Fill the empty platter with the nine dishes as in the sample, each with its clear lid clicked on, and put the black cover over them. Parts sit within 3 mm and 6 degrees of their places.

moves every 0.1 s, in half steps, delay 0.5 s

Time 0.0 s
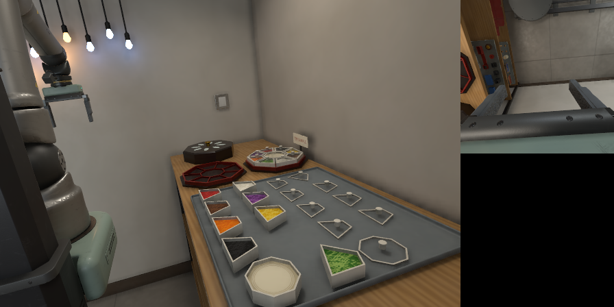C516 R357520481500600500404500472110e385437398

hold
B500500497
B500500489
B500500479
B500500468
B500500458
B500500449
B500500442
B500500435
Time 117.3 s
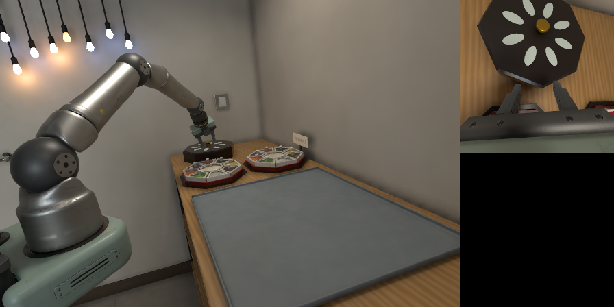C516 R463570572509579560593471524054e427487460

R500496557528516517500
R497498537519510512500
R498500519
hold
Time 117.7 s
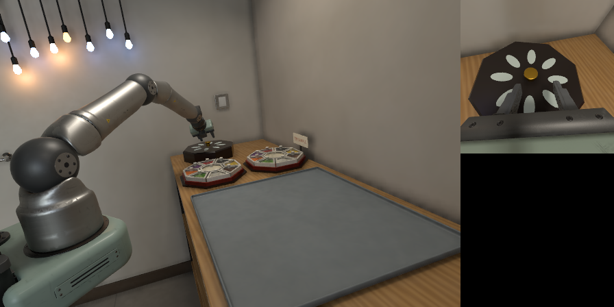C516 R459569595512558580599488494054e428503466

hold
hold
hold
hold
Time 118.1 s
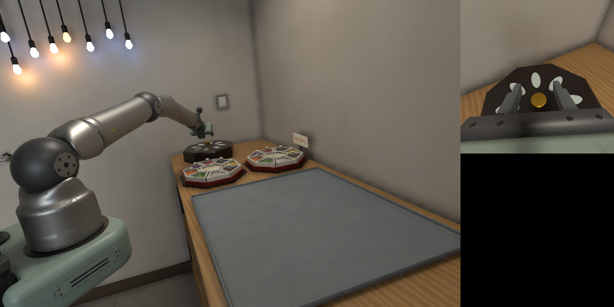C516 R459568603514548587599500485054e428514469

R498518500500500502500
R498536500
R500544500
R498538500
R498528500
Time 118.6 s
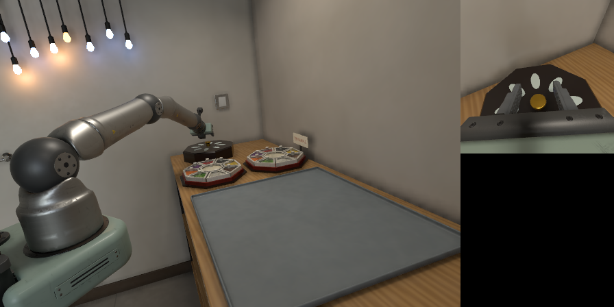C516 R459568604514547587599500485054e428514469

R500516500
hold
hold
hold
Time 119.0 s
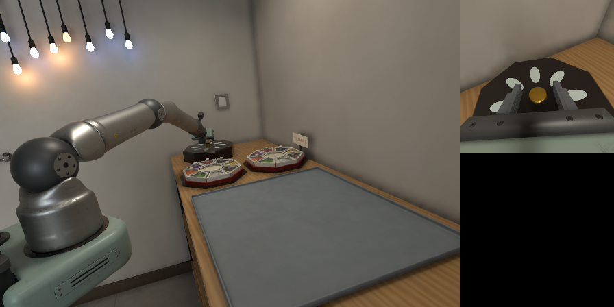C516 R459576603513547587599500485054e429520469

R500500500500500500460
R500500500500500500460
R500500500500500500463
hold
R500496500
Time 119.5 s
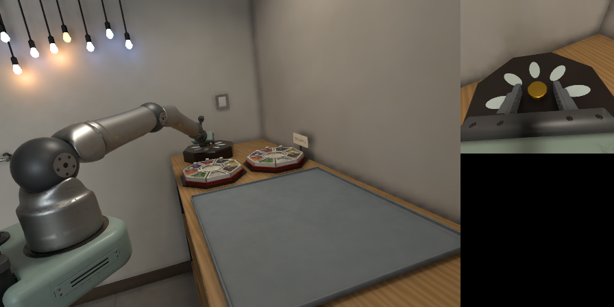C516 R459579603513547587599500485054e430522469

R500488500
R500474500
R500460500
R500452500
R500448500
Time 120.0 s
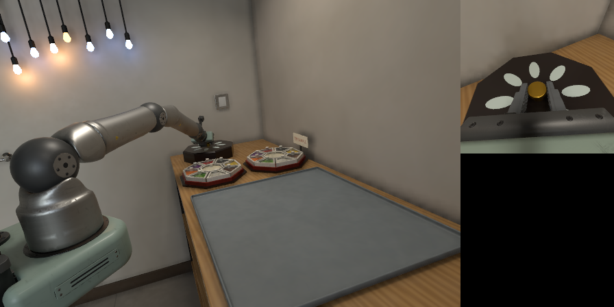C516 R459579603513547587599500485031e430522469

R501450494
R503452483502498500500
R506462462502496500500
R509478437500492500500
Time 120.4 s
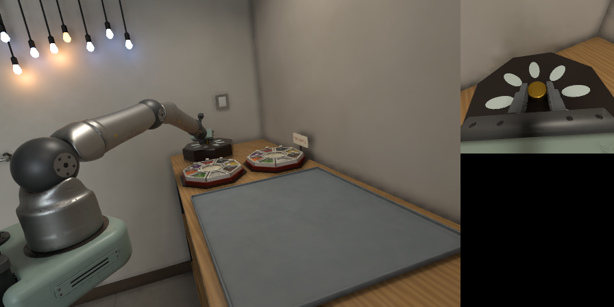C516 R459573603513548587599500485031e429516469

R506490421500490500500
R505492415500488500500
R505496415500486500500
R507498415500488502500
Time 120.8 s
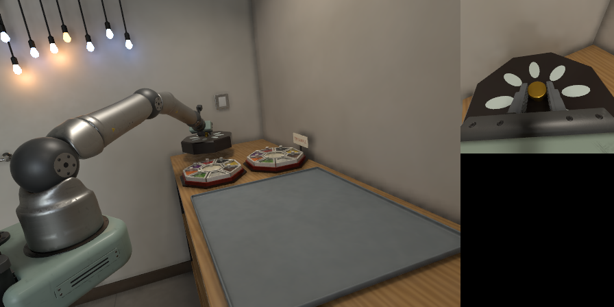C516 R459563602513547587599500485031e430508467

R509498414500488502500e574484422
R509496414500488500500e565488421
R509500414500488500500e563496420
R509502414500488502500
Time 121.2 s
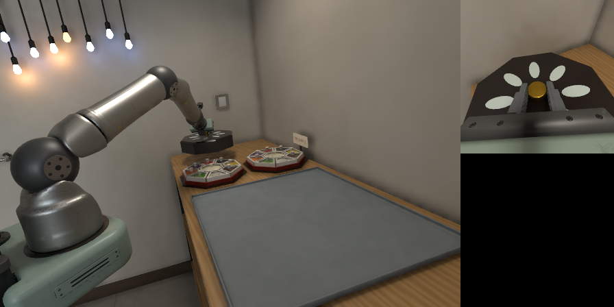C516 R461561583507547588600499493031e455494448

R509500414500488502500
R509500412500490500500
R510502412500490500500
R510502412500488502500
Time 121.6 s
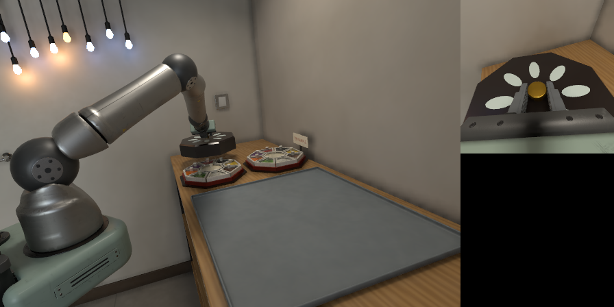C516 R463560564499547588600499501031e470491430

R509502416500488502500
R508502421500490500500
R507504433500492500500
R504506452500494502500
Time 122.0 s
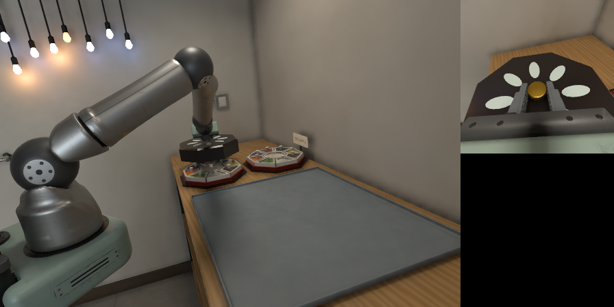C516 R465560548493547588600499509031e478490416

R503508473500496502500
R500504490
hold
hold
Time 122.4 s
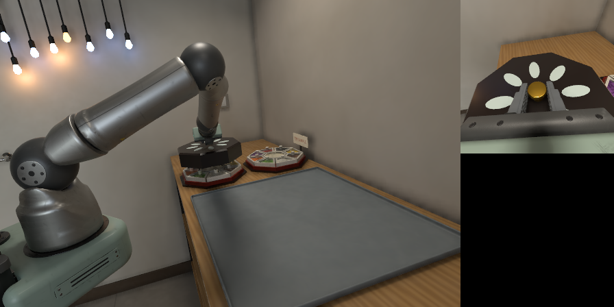C516 R467560527485547587598499518031e486492394

R502508500
R502518500
R500528500
R500532498498500500500
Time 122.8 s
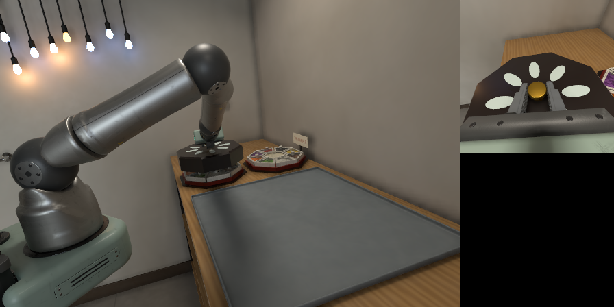C516 R467562522482547586598500520031e487494391

R500532498
R500528500
R500522500
R500518500
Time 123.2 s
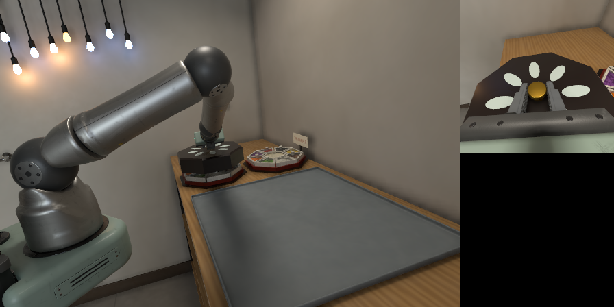C516 R468564522482547586598500520031e489497391

R500516498
R500514498
R500512498
R500510500
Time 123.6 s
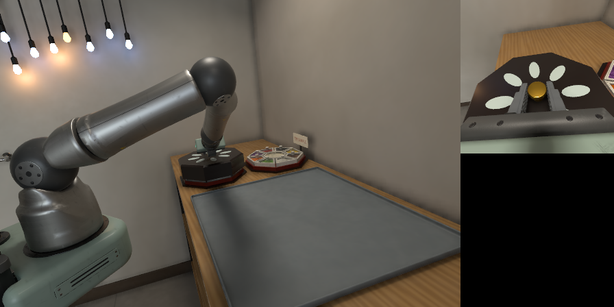C516 R468571522482548586598500520031e490502392

hold
R500500500
hold
hold
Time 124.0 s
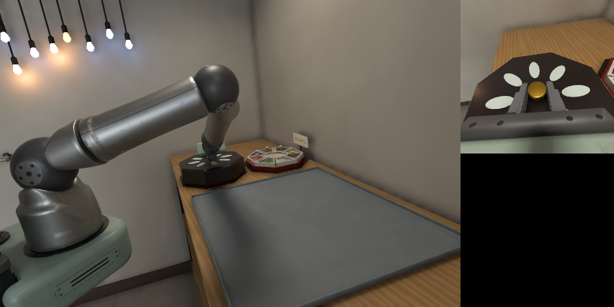C516 R468575522482548586598500520031e491505393

R500500500500500500533
R500498500
R500486500
R500472498500500500540
R497454495500500500540
R491438487500500500516
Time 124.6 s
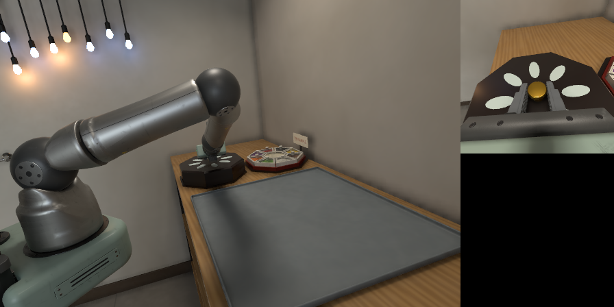C516 R468576522482548586598500520031e491506393

R483428465
R472426444
R466436434
R464452432
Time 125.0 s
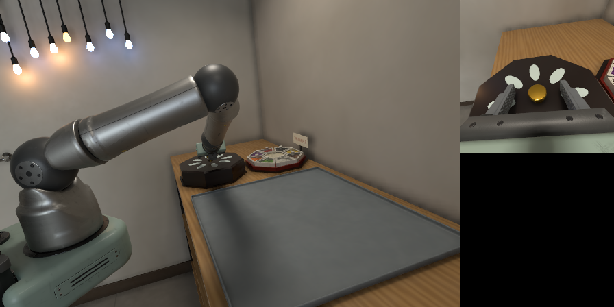C516 R468573522482548586598500520094e490503392

R472470444
R481484465
R491494486
hold
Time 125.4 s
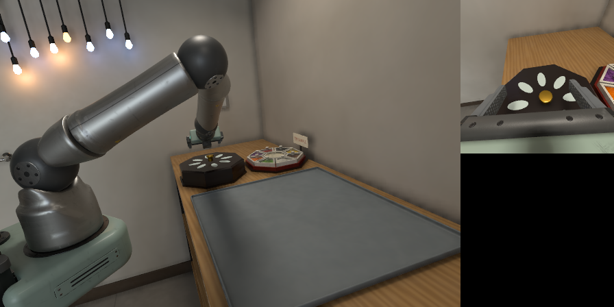C516 R463556513483548586598500520110e484485380

hold
hold
hold
hold
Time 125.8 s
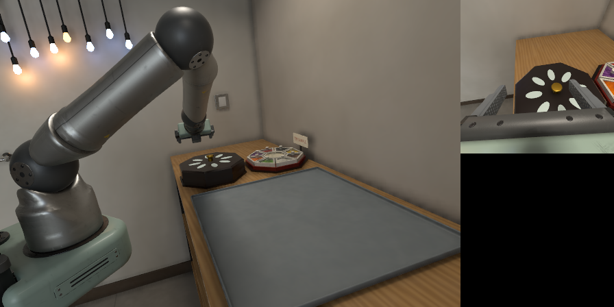C516 R458550503483548586598500520110e481481373

hold
hold
hold
hold
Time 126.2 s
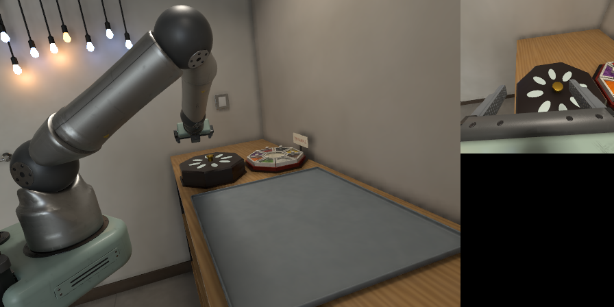C516 R457550502482548586598500520110e481481372

hold
hold
hold
hold
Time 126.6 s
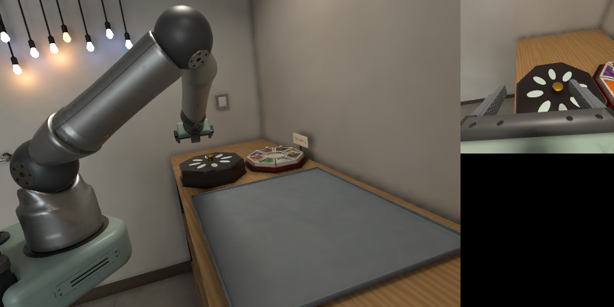C516 R458550502482548586598500520110e481481372

done
